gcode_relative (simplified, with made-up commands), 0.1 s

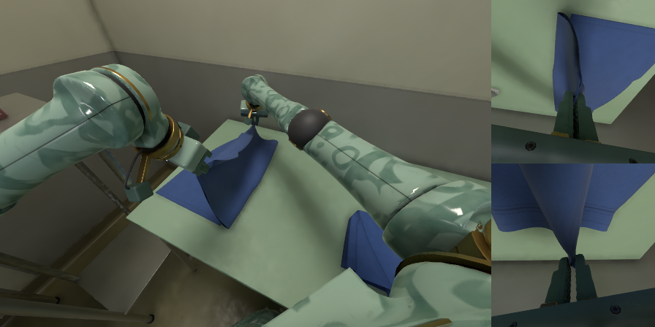R 759 -356 910, 38 -24 -89, 52 86 -1, 8. L 445 -54 1038, 26 -38 -89, 82 57 0, 3. Base. Head -25 45. Camera 168 -34 1309, 64 -30 -71, -42 -91 0

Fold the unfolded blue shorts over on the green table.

T1 G91 G1 X0.0 Y0.0 Z0.0 A0.0 B0.0 C0.0 S8.0
T2 G91 G1 X0.0 Y0.0 Z0.0 A0.0 B0.0 C0.0 S0.7
